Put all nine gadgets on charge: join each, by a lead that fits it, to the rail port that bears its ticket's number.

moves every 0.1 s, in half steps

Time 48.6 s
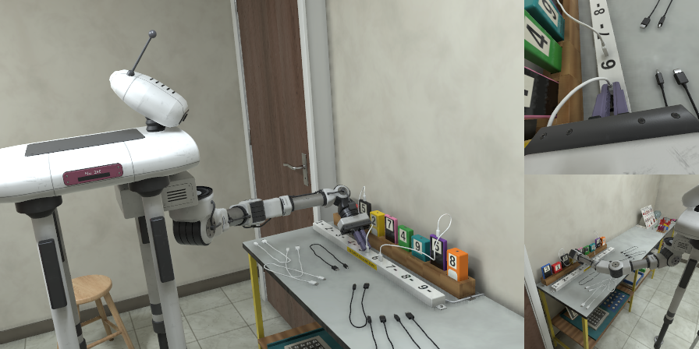C515 R573693697527567431407501464008e474650702

hold
hold
hold
hold
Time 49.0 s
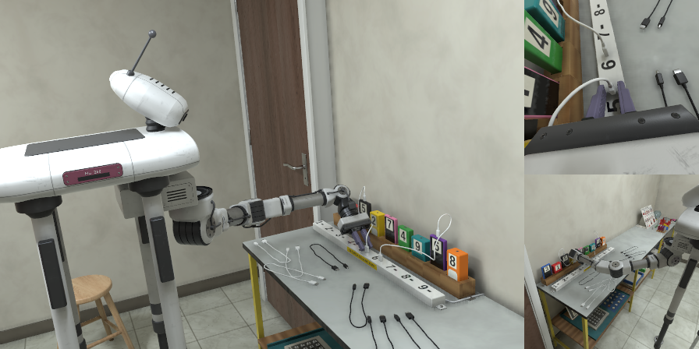C515 R573692697527567431407501464022e474650702

R498494508
R492482518499500502500
R486462537501496503507
R475442557503492503500
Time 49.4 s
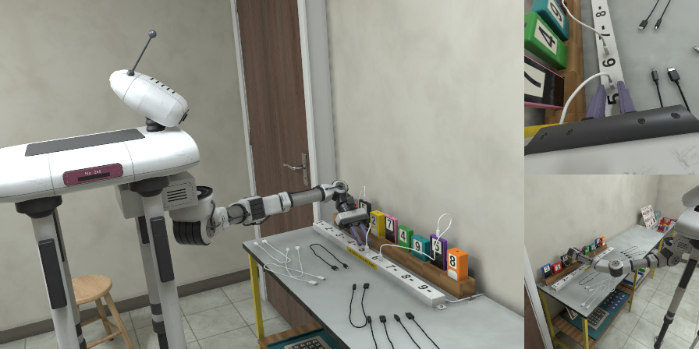C515 R571687702527568432407500463022e474648703

R470438560509478505509
R472450539518460508500e413462541
R474468515523446514500
R477480501524442518500
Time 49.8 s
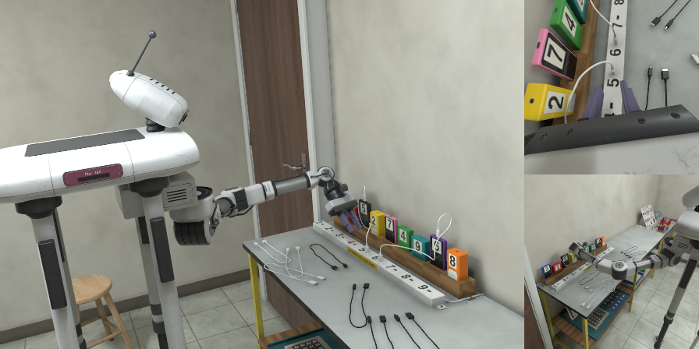C515 R565678709539578451422500438031e459641709

R480486496521440519500
R482490492519440521500e451434514
R480492489515440524500e471422505
R481492488513440525500e490418499
